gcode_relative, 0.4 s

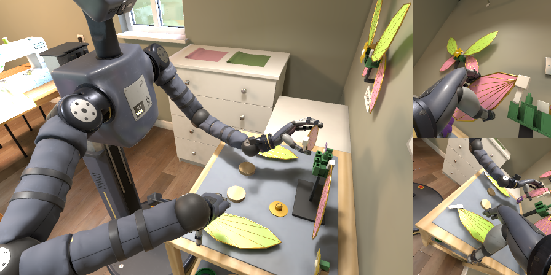R 415 -251 913, 0 2 -100, 10 99 2, 96, tips 15 -15 122, 21 107 124, 4 108 124, -13 109 121, -28 107 101. L 698 92 1000, 94 -34 -2, -25 -64 -73, 86, tips 15 4 124, 21 -98 125, 4 -95 125, -12 -98 121, -28 -93 108. Base. Camera 539 -622 1500, -24 77 -60, 96 27 -4

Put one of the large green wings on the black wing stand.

T1 G91 G1 X8.2 Y45.1 Z-30.3
T2 G91 G1 X42.9 Y2.2 Z9.6 A-8.7 B1.3 C9.5 S71.1
